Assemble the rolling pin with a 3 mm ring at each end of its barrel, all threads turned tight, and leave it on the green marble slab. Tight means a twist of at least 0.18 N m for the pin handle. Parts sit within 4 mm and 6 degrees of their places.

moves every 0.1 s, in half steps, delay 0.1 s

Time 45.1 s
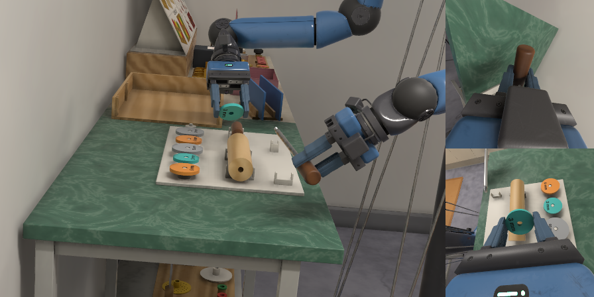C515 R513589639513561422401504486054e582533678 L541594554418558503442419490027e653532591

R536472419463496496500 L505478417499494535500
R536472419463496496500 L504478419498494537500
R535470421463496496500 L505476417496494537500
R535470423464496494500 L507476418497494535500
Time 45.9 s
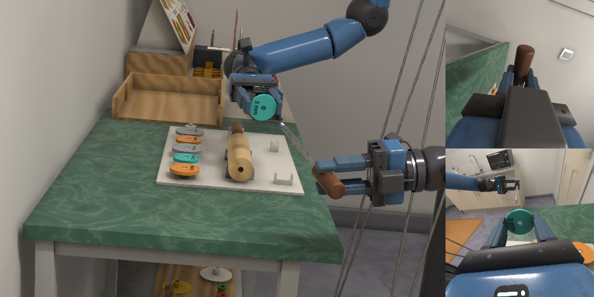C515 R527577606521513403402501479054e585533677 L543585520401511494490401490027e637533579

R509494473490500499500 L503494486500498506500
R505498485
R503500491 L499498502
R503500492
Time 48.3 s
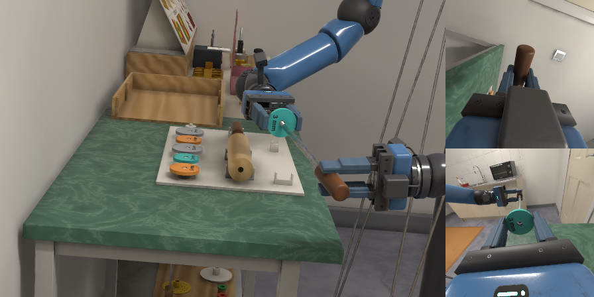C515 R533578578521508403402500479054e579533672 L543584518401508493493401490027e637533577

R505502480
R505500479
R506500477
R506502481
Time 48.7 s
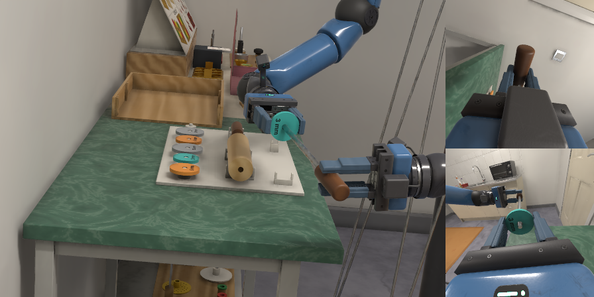C515 R534579574521508403402500479054e577532670 L543584518401508493493401490027e637533577

R504502487
hold
hold
hold
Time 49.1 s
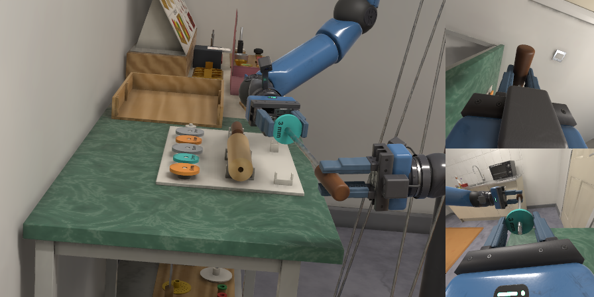C515 R535579571521508403402500479054e577532669 L543584518401508493493401490027e637533577

R500498500499498502518
hold
R500500500500500500500
hold
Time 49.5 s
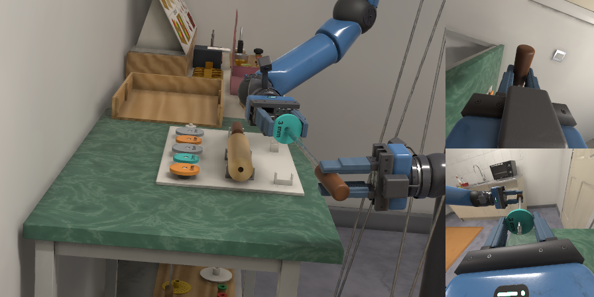C515 R535579571522508403402500478054e576532669 L543584518401508493493401490027e637533577

hold
hold
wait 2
R495496521
R490496543502500501497
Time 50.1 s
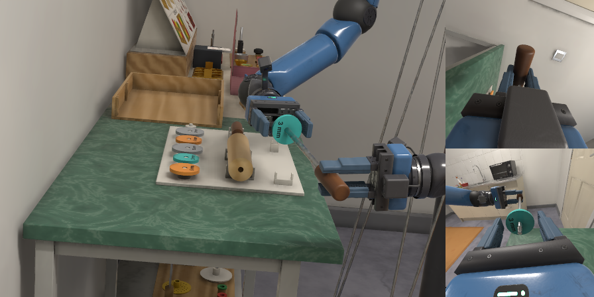C515 R535579571522508403402500478072e577532670 L543584518401508493493401490027e637533577

R486498559506500500500
R484500564513502500500
R486508554522502503500
R487514538530502504500
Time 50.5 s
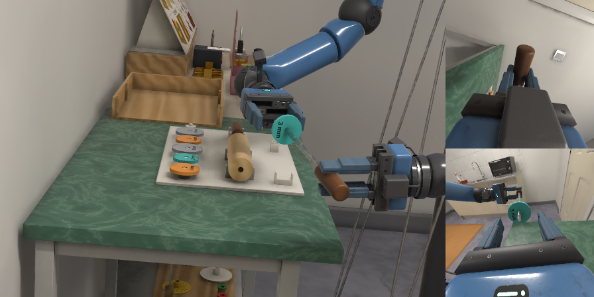C515 R531579584521516403402501479069e583533675 L543584518401508493493401490027e637533577

R487516532534504505500
R487516533534504505500
R487516533535504503500
R488516534535504503500
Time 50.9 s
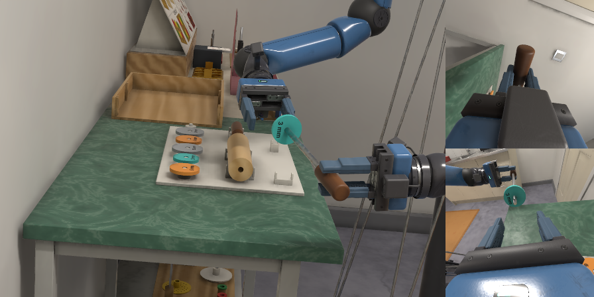C515 R529583592517540410402503482069e587533677 L543584518401508493493401490027e637533577

R488516536534504505500
R486514535534504505500
R488514536535504503500
R487514538537504504500
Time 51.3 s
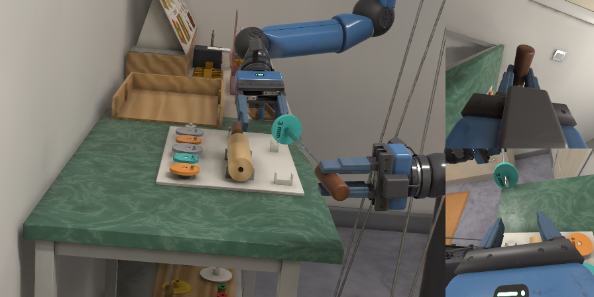C515 R526586599514561422401504486069e589533678 L543584518401508493493401490027e637533577

R487514538536504506500
R488514536534504505500
R487514538535504503500
R487512540535504503500
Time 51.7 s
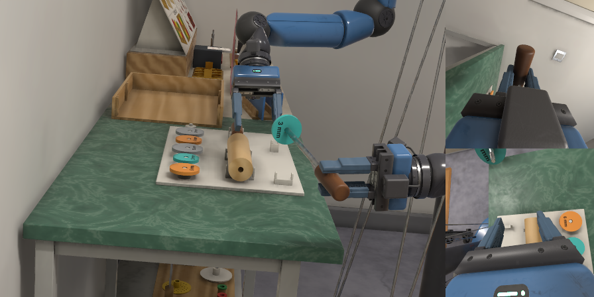C515 R523590608509582443400504491069e589533678 L543584518401508493493401490027e637533577

R487512540535502503500
R487512538534502505500
R487510538534504505500
R488510540537504504500
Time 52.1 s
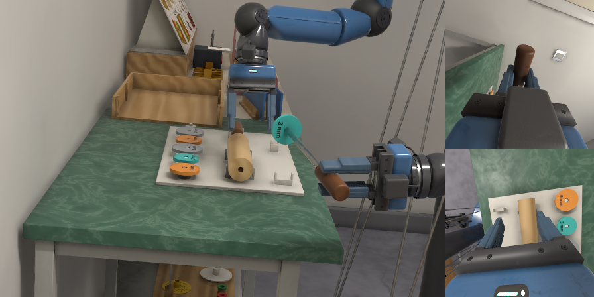C515 R520592617505594466400503494069e586533677 L543584518401508493493401490027e637533577

R488508540537504504500
R487508538532504505500
R489510532528502505500
R494512525522502503500
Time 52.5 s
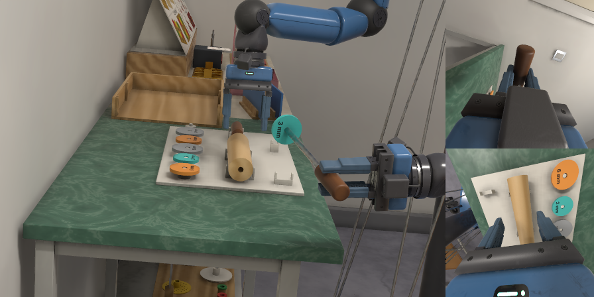C515 R517594625501599489400501498069e584533675 L543584518401508493493401490027e637533577

R496512513513502500500
R498512506
R499510502502500501500
R502506501
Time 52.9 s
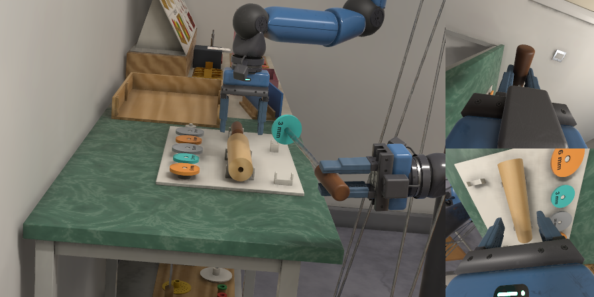C515 R516597628500600500400500499069e582533674 L543584518401508493493401490027e637533577

R502502501
hold
hold
hold
R501518498
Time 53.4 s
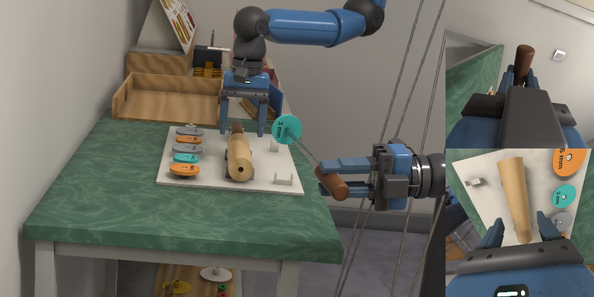C515 R516598628500600500400500499069e582533674 L543584518401508493493401490027e637533577

R501538498
R501546498
R501548498
R503540499
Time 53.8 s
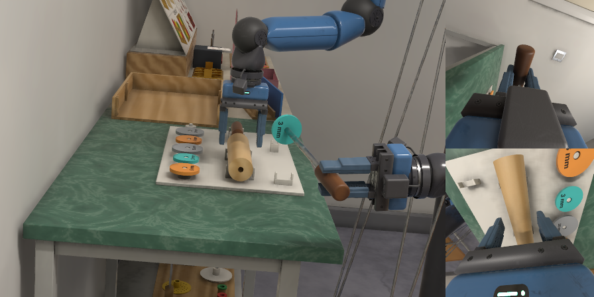C515 R516605628500600500400500499069e581533673 L543584518401508493493401490027e637533577

R502528501
R500518500
R500512500
hold
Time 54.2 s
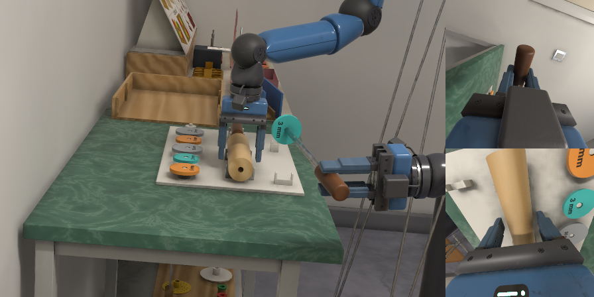C515 R517612628500600500400500499069e580533672 L543584518401508493493401490027e637533577

hold
R500498500500500500460
R500500500500500500460
R500500500500500500460
hold
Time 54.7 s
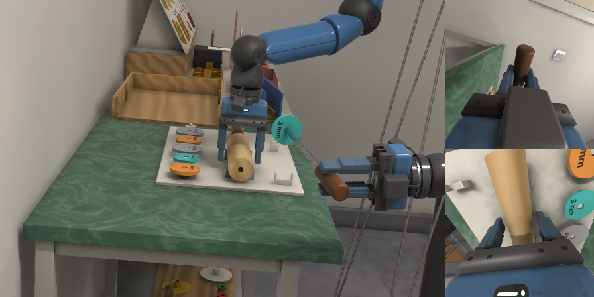C515 R517613628500600500400500499069e580533672 L543584518401508493493401490027e637533577

R500498500500500500460
R500498500500500500490
R500498500500500500490
R500498500499500502490
hold
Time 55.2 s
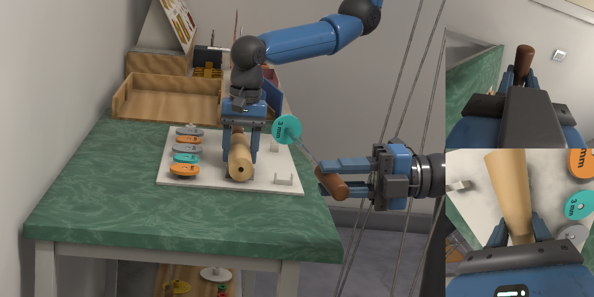C515 R517613628500600500400500499049e580533672 L543584518401508493493401490027e637533577

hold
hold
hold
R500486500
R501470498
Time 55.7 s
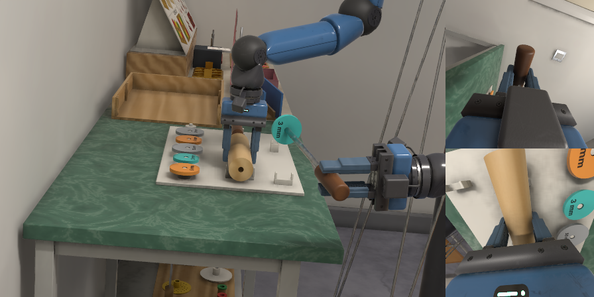C515 R517613628500600500400500499049e580533672 L543584518401508493493401490027e637533577

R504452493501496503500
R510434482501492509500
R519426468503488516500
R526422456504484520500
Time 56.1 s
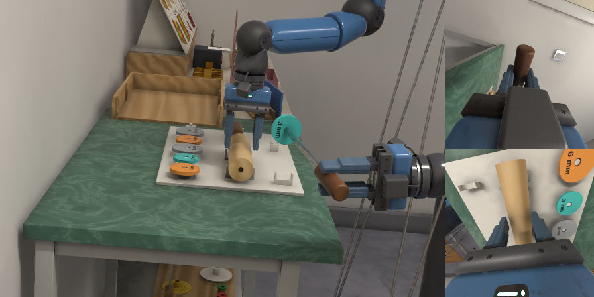C515 R517602626496600500400496496049e583533674 L543584518401508493493401490027e637533577

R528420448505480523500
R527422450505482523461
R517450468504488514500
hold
